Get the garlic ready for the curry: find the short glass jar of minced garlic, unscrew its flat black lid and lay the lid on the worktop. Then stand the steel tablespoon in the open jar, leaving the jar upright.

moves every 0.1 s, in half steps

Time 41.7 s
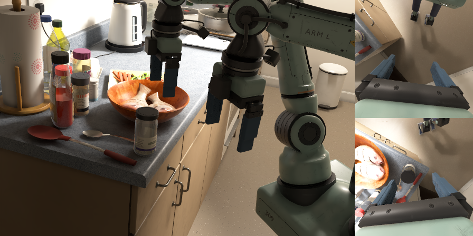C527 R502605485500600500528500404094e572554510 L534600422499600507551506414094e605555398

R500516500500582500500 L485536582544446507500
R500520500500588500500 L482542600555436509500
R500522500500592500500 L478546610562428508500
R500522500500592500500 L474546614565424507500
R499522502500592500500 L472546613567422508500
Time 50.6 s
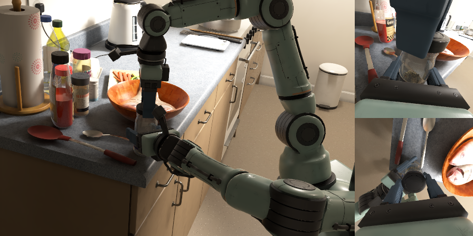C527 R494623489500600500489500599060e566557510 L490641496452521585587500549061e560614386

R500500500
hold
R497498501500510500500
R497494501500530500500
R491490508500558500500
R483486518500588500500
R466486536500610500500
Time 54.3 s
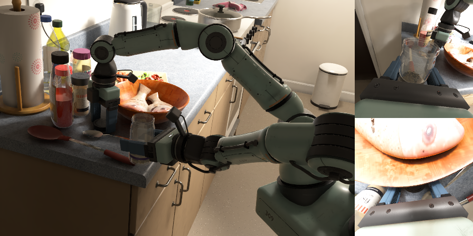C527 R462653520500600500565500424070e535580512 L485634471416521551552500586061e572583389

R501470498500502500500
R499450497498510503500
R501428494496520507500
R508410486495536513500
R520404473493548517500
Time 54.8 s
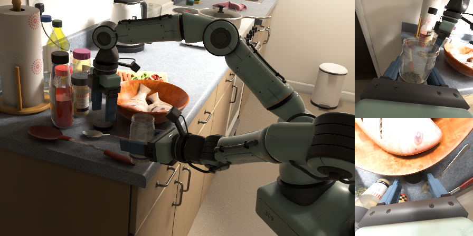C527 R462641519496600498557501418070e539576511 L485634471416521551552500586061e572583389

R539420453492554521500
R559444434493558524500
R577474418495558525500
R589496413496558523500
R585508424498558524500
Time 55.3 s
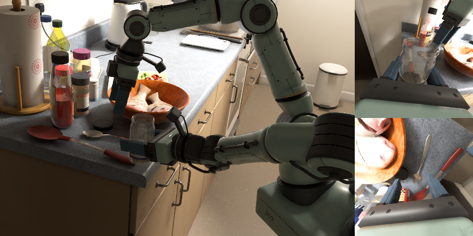C527 R474630505479598500520504402070e560559511 L485634471416521551552500586061e572583389

R574510448499558522500
R552508474501548519500
R532504493502538513500
R515502502502524508500
hold
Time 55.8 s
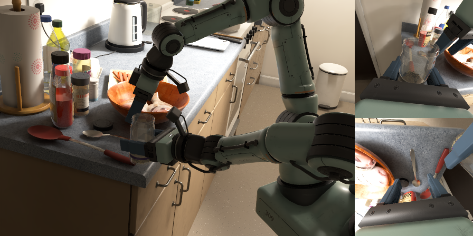C527 R485632499467594509486505401070e573554512 L485634471416521551552500586061e572583389

hold
R502500501500502500500
hold
hold
hold
R500508500500500500460
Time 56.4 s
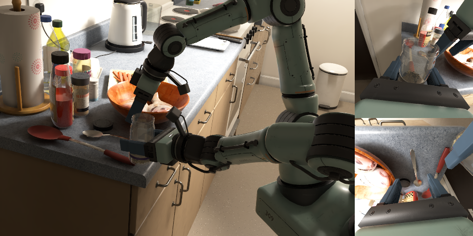C527 R485632499467594510484505401064e574554512 L485634471416521551552500586061e572583389

R500518500500500500460
R500538500500502500478
R498554499
R499570497
R499576497500502500500
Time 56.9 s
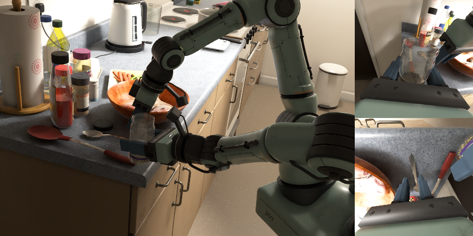C527 R485642499467594511483505402027e571555512 L485634471416521551552500586061e572583389

R500570500
R500558500
R500540500
R501524498
R501512498
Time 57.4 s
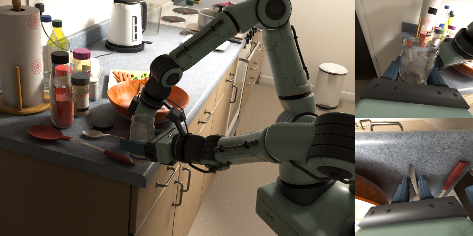C527 R485651499467594511482505402027e565557511 L485634471416521551552500586061e572583389

hold
hold
hold
R500500500500500500474
hold
hold
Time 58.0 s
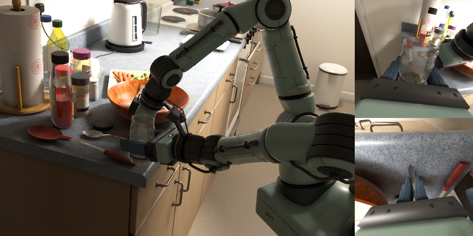C527 R485652499467594511482505402012e565557511 L485634471416521551552500586061e572583389

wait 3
R502494501
R503484502498502499500
R506464501492508498500
R509446501486514496500
R511422497478522494500
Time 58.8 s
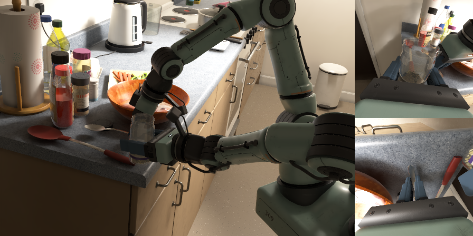C527 R486646499469595508477501403012e568556511 L485634471416521551552500586061e572583389

R512402495468528491500
R510378490458538489500
R510362487450546487500
R507350483442552485500
R507344481438554483500 L499500502
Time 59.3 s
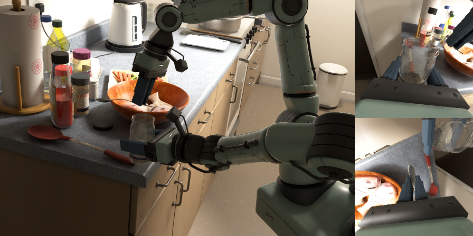C527 R488619497476596484448474419012e576554513 L485634471416521551552500586061e572583389

R505342480437556485500 L499498509
R502344480438556483500 L501498519
R502356480437558482500 L503498534
R504374481434558478500 L505498551
R507402481433560475500 L505498567e485498554
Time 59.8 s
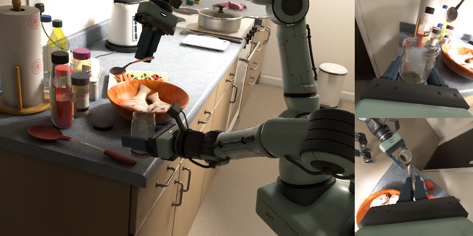C527 R489591493475586455420456459012e577554514 L486634476416521551552500586061e571583393

R507426481431562472500 L506498577e483498562
R509456480428564468500 L507506576e483504562
R511480481428564465500 L505510567e482510555
R511502481430560465500 L505524551e480518542
R512512484437554466500 L502528536e480522530
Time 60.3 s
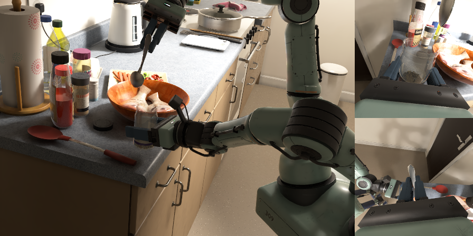C527 R491581489465562430407471521012e584553516 L487635490416521550552500586061e567585404

R510516487445546471500 L503534523e482522520
R508514491455538474500 L500530512
R506510494467528481500 L501522505
R505508496477520487500 L501514503
hold
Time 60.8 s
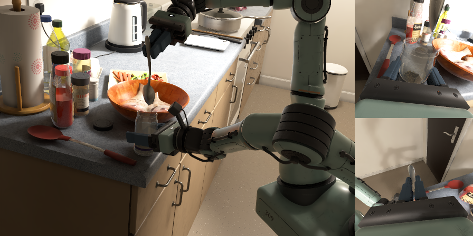C527 R493584487454544423414500551012e592552516 L487641493416521551552500586061e564588407

hold
hold
R500500500500500500500
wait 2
R500504500
R501512498
R499524497
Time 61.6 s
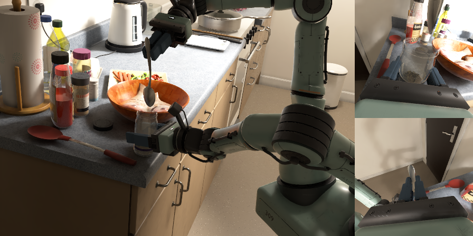C527 R493585487454544423414500552012e593552516 L487641493416521551552500586061e564589407

R499534497
R498546499501500498500
R500552500
R499560497504500498500
R499562495504500498500
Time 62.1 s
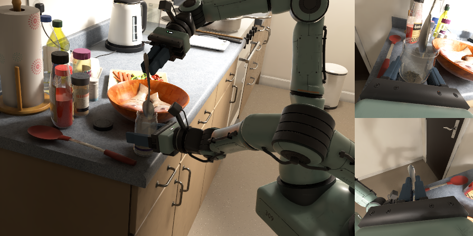C527 R492596486454545424415501552012e591552516 L487641493416521551552500586061e564589407

R496566491506500497500
R493570489507500495500
R492574486508500493500
R490572485508500493500
R492564486507500495500
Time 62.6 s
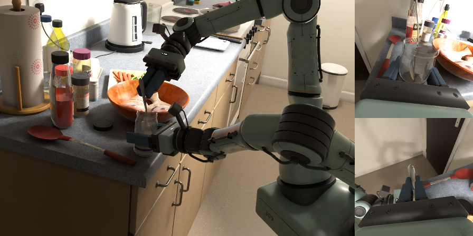C527 R491611484456551426414501552012e586553516 L487641493416521551552500586061e564589407

R494552490506500497500
R497536494
R498522496
R498510499
hold
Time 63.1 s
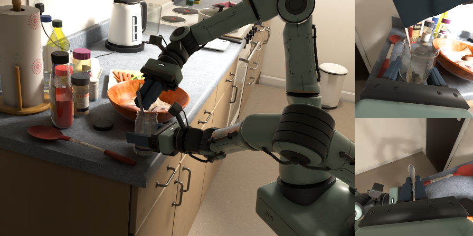C527 R490617483456553427415501552012e583553516 L487641493416521551552500586061e564589407

hold
hold
hold
R500502500500500500540 L500500500500500500525
R500500500500500500540
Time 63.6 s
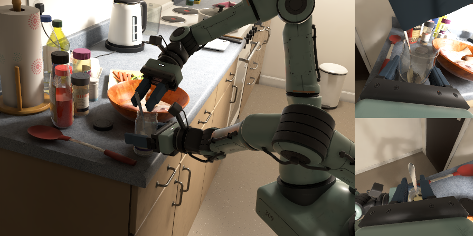C527 R490617483456553427415501552048e582553516 L487641493416521551552500586086e564589407

R500500500500500500522
hold
R502498504 L504498498
R507496508 L511496493
R514492520 L524490486
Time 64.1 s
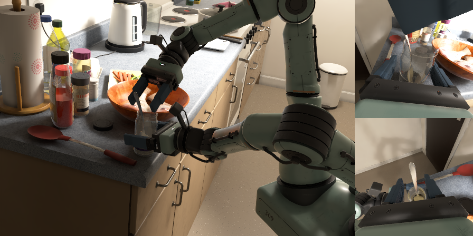C527 R491616483457553427415501552055e583553516 L488641493416521551552500586086e565588407

R522486534 L539486476
R532480548 L556480467
R539474560 L569476457
R543474562 L574474455
R540474558 L571474458
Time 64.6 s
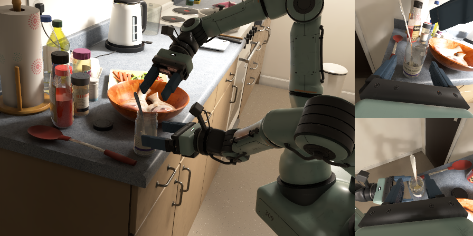C527 R498612494456553427415501552055e589552516 L501636485416521551552500586086e571581400

R532480548 L558478467
R523484536 L543484474e533470482
R515490522 L525490484e524480491
L512496491e514488496
hold
